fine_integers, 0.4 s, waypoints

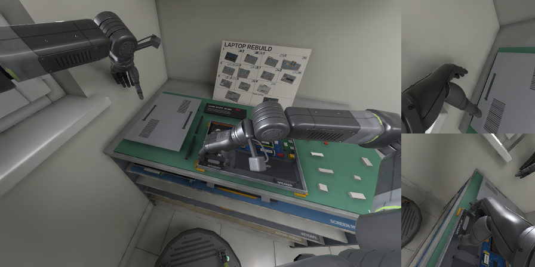R 354 -116 59, 0 0 -100, 43 90 1, 44, tips 15 6 124, 15 86 125, 6 45 63, -10 42 56, -22 42 51. L 656 132 173, 0 0 -100, -91 -42 0, 96, tips 15 12 123, 21 -106 124, 4 -106 125, -13 -107 122, -28 -104 102. Base. Head -11 41. Camera 134 -18 458, 65 -15 -75, -20 -98 2
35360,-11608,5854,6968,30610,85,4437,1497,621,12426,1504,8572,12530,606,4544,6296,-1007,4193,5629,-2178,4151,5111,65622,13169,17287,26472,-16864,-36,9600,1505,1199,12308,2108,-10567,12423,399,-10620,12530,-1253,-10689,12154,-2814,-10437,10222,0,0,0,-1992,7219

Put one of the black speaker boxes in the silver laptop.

35160,-12285,4440,6941,30641,10,2921,1590,2288,12325,1611,7002,12418,608,4465,6364,-1038,4178,5656,-2138,4154,5096,65667,13185,17249,26465,-16860,-36,9600,1505,1199,12308,2108,-10566,12424,399,-10620,12530,-1253,-10689,12154,-2814,-10437,10222,-18,-12,-2,-1994,7212
